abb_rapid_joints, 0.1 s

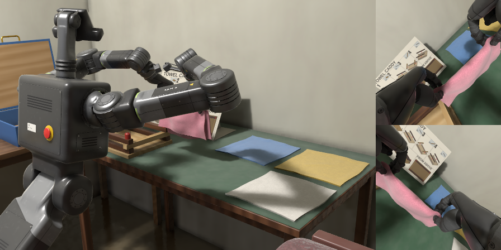R joints 130 66 -101 126 -100 75 -124, 458 -236 971, 0 0 -100, 99 12 0, 2, tips 16 41 123, 23 59 125, 8 58 124, -10 43 56, -22 42 51. L joints 113 16 -85 108 69 -87 80, 470 -48 963, 0 0 -100, -97 23 0, 2, tips 16 -41 122, 22 -58 125, 5 -57 124, -10 -43 56, -22 -42 51. Torso joints 182. Base. Camera -675 -1133 1349, 73 62 -29, 64 -77 -3
T_ROB_R: MoveAbsJ [129.6,65.7,-100.5,126.2,-100.3,74.8,-124.0], vmax, fine, tool0;
T_ROB_R: g_MoveTo 2.0;
T_ROB_R: Set_thumb [16.1,41.3,122.5];
T_ROB_R: Set_index [22.7,58.5,125.2];
T_ROB_R: Set_middle [7.6,58.1,124.2];
T_ROB_R: Set_ring [-10.1,42.7,55.7];
T_ROB_R: Set_little [-22.0,41.9,51.1];
T_ROB_L: MoveAbsJ [113.0,16.1,-84.7,108.3,68.6,-87.5,79.7], vmax, fine, tool0;
T_ROB_L: g_MoveTo 1.9;
T_ROB_L: Set_thumb [15.7,-40.9,122.4];
T_ROB_L: Set_index [22.4,-58.3,124.6];
T_ROB_L: Set_middle [4.8,-57.3,124.1];
T_ROB_L: Set_ring [-10.0,-43.3,56.2];
T_ROB_L: Set_little [-21.7,-42.1,50.9];
Set_torso [181.7];
Set_base [0.0,0.0,0.0];

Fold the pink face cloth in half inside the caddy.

T_ROB_R: MoveAbsJ [128.8,58.8,-100.0,126.0,-101.5,75.3,-117.0], vmax, fine, tool0;
T_ROB_R: g_MoveTo 0.0;
T_ROB_R: Set_thumb [18.4,64.6,111.4];
T_ROB_R: Set_index [20.6,43.6,119.2];
T_ROB_R: Set_middle [5.9,46.0,118.3];
T_ROB_R: Set_ring [-10.3,43.0,55.3];
T_ROB_R: Set_little [-21.4,41.1,51.5];
T_ROB_L: MoveAbsJ [112.3,22.6,-83.9,112.0,69.0,-87.1,76.8], vmax, fine, tool0;
T_ROB_L: g_MoveTo 0.0;
T_ROB_L: Set_thumb [18.9,-63.3,111.5];
T_ROB_L: Set_index [20.8,-45.5,119.6];
T_ROB_L: Set_middle [4.9,-45.2,118.0];
T_ROB_L: Set_ring [-10.3,-42.7,56.7];
T_ROB_L: Set_little [-21.4,-42.1,50.9];
Set_base [-0.1,0.0,0.0];
